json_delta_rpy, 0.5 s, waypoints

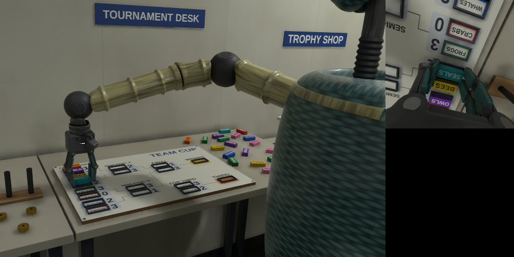R 776 255 33, 0 0 -100, 19 98 0, 55. Base. Camera -266 729 545, 71 -64 -29, -66 -75 5

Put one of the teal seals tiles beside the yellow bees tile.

{"arm": {"position": {"x": -0.4, "y": -0.1, "z": -9.0}, "rotation": {"roll": 0.0, "pitch": -0.1, "yaw": 0.0}, "grip": 0.39}, "base": {"forward": -0.1, "left": 0.0, "turn_left": 0.0}}
